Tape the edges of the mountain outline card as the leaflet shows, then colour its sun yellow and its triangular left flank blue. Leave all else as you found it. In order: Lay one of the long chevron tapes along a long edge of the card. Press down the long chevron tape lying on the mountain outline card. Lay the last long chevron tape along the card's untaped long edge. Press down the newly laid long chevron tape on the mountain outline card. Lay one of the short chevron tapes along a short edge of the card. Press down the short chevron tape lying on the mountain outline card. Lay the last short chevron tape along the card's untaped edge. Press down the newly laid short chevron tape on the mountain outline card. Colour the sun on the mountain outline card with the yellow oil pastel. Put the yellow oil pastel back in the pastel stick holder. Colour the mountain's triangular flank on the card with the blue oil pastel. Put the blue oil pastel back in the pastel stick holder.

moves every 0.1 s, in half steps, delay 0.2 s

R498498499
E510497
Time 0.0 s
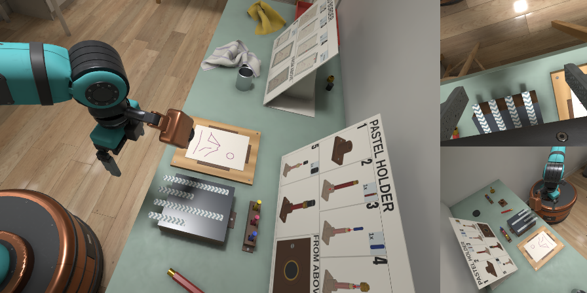C556 R457631329500600500527500596110

E535491
E569482
E597475
E609472
E599474
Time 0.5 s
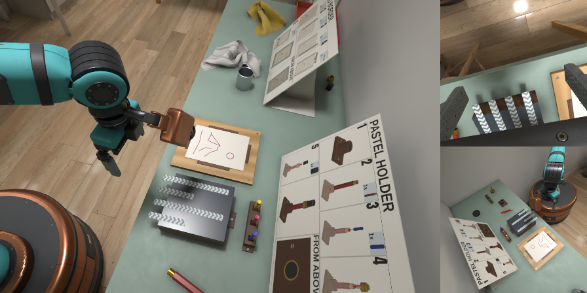C556 R457631329500600500527500596110

E569482
hold
hold
hold
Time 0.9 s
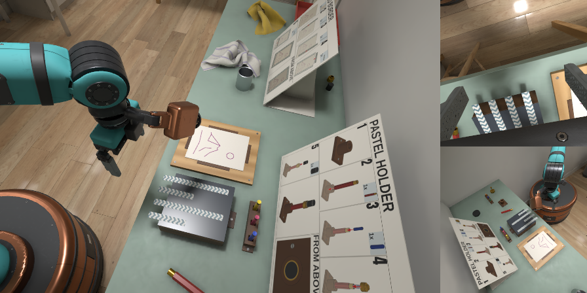C556 R457631329500600500527500596110

hold
hold
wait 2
E488510
E463532
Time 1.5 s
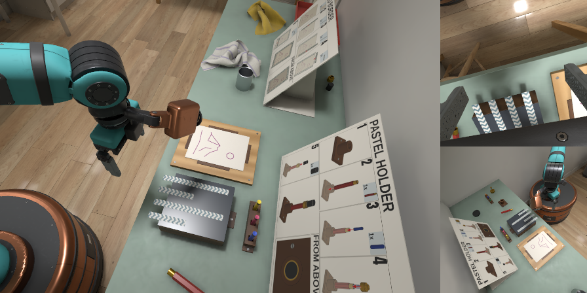C556 R457631329500600500527500596110

E428562
E394592
E368615
E354627
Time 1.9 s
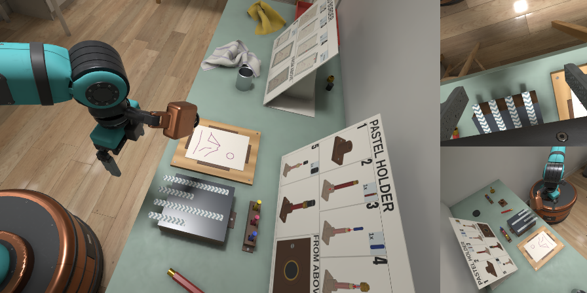C556 R457631329500600500527500596110

E354626
E369614
E396590
E432559
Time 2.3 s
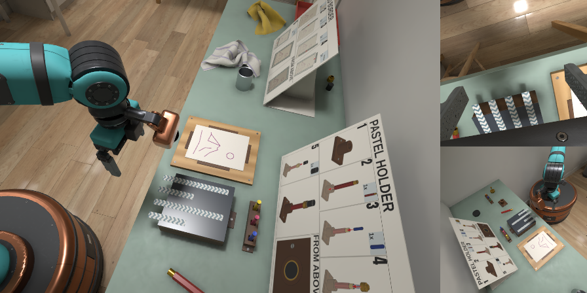C556 R457631329500600500527500596110

hold
hold
hold
hold
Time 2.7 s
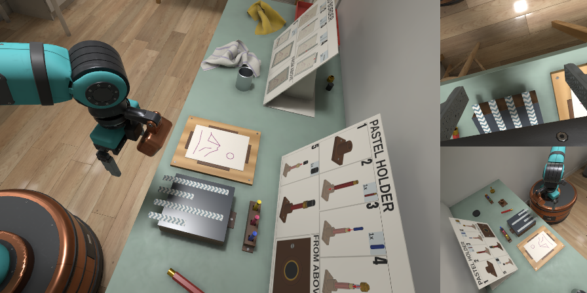C556 R457631329500600500527500596110

hold
hold
R499500498493486496460
R503502497487472491460
R506504498480460487460
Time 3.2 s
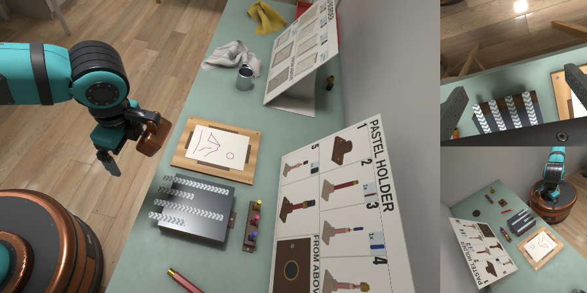C556 R457631329500600500527500596106

R508506498478454487460
R508506497477452486466
R506508497476452487500
R506508498475452485500
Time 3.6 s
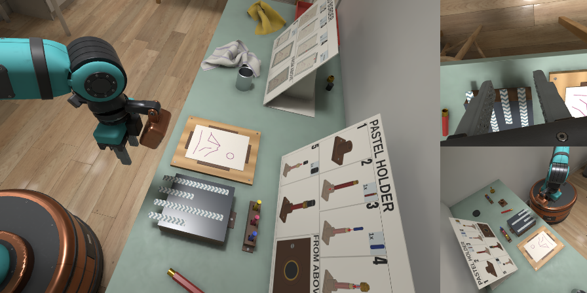C556 R458632329507599491508508599034

R506508498476452486500
R506506498477452486500
R506506497476452485500
R507506497476452485500
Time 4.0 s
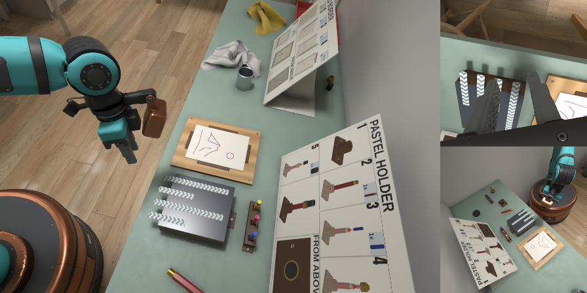C556 R459634329517597481484521596032

R507506498477452486500
R508506496477452486500
R506506496475452486500
R506506496476452485500
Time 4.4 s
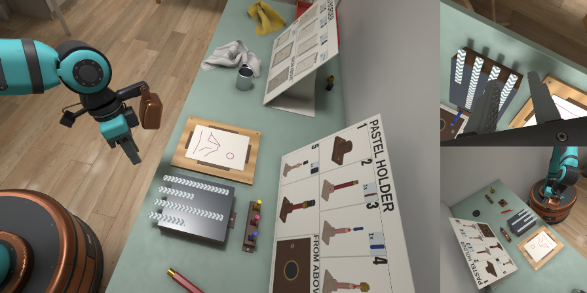C556 R461635329529592475463535586032

R506508497476452485500
R508508498476452485500
R506508499478454486500
R507506498477454486500
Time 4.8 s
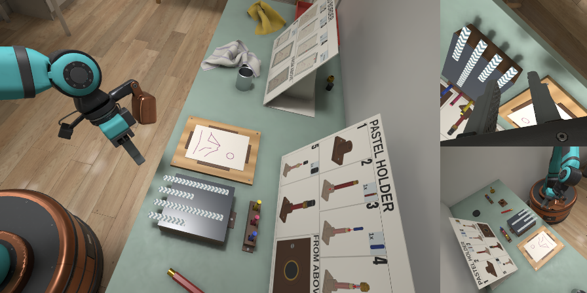C556 R462636328543586473446548569032

R506506497477452486500
R507506496476452486500
R506506498476452486500
R506506498477452484500
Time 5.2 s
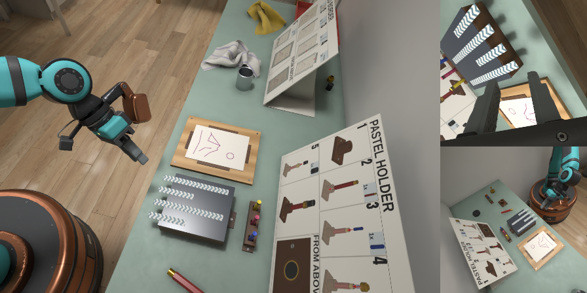C556 R463638328555580475435559548032

R505506497478454485500
R504504498484466490500
hold
hold
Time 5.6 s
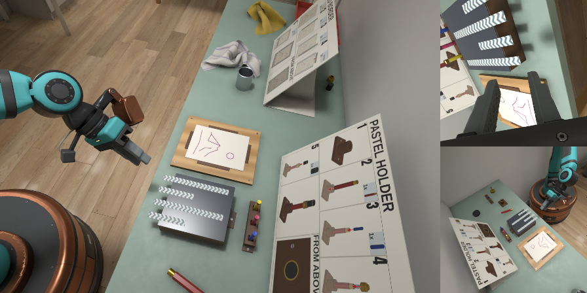C556 R465639328566573481431569523032

hold
R498498499
hold
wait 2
R498496499
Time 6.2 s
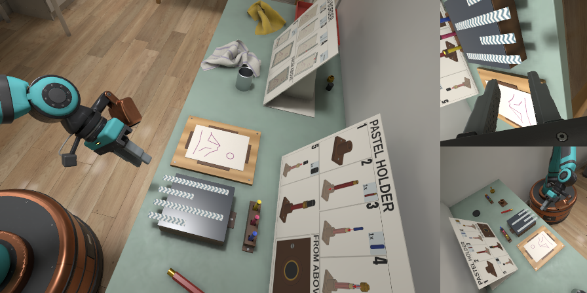C556 R465640328568571483431570517032

R495494497
hold
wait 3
R514512497500498498500
R530528495500496498500
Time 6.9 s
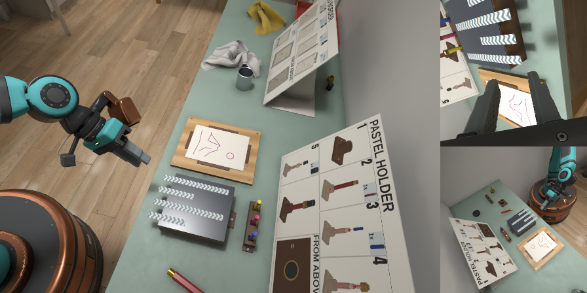C556 R465639328568571483431570517032

R547546490
R557556488
R558558486
R556556485
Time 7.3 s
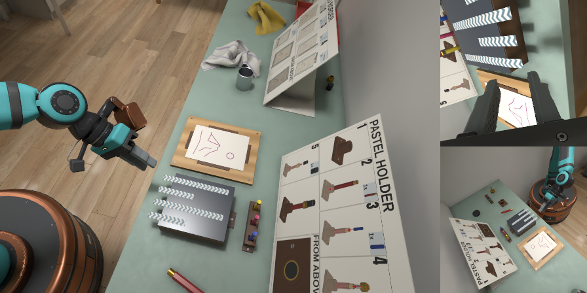C556 R469644327569571484431571516032

R546548487
R535536490
R523522493
R514510497
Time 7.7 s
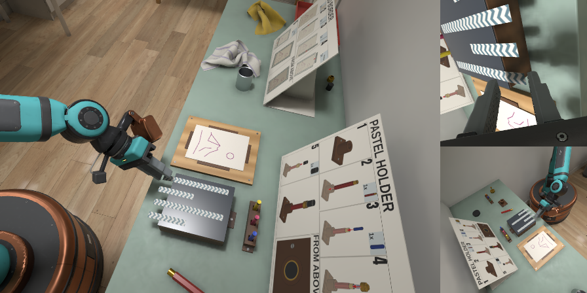C556 R478652325569571484431571516032

R505494497
R501480498
R498470499
R498468499
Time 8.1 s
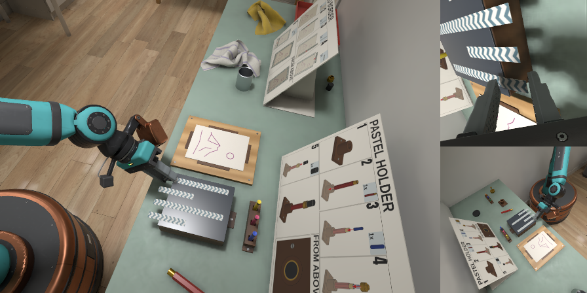C556 R480654324569571484431571516032

R498476499
R498484500
hold
R498494500
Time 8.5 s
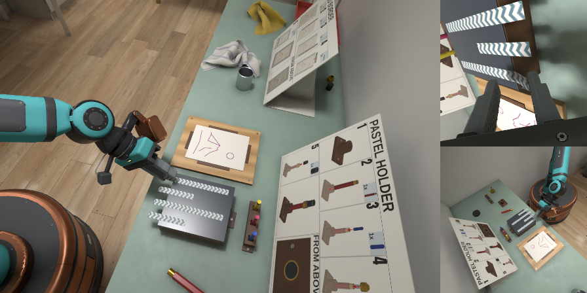C556 R480650324569571484431571516032

hold
R498496499500500500468
hold
hold
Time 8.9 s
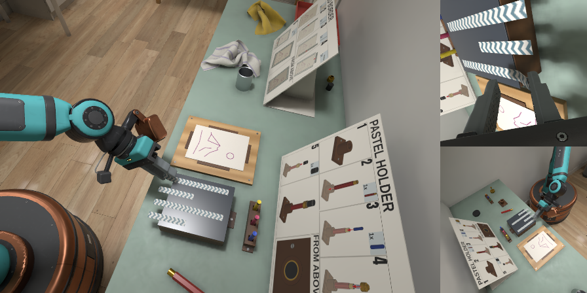C556 R480650324569571484431571516032

hold
hold
hold
hold
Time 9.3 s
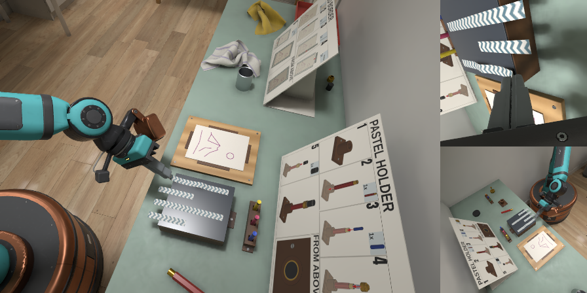C556 R480650324569571484431570516000

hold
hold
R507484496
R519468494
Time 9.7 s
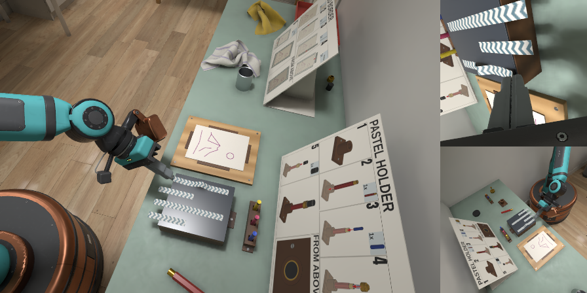C556 R480650324569571484431571516000

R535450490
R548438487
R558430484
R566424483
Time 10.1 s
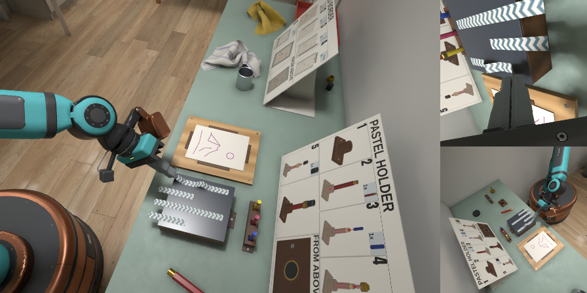C556 R484646323569571484431571516000

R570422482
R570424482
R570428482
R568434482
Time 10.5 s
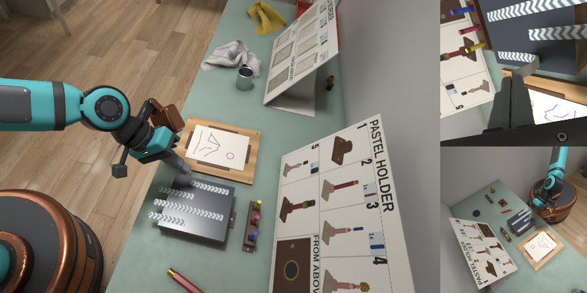C556 R494635321569571484431570516000

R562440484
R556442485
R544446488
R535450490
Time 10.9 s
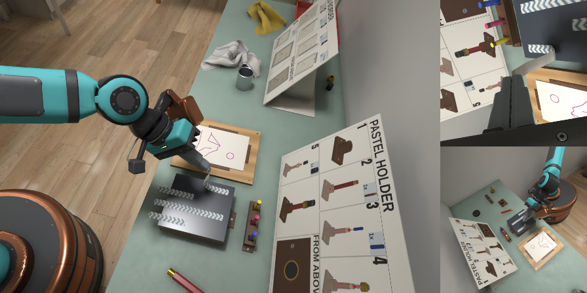C556 R504625319569571484431570516000

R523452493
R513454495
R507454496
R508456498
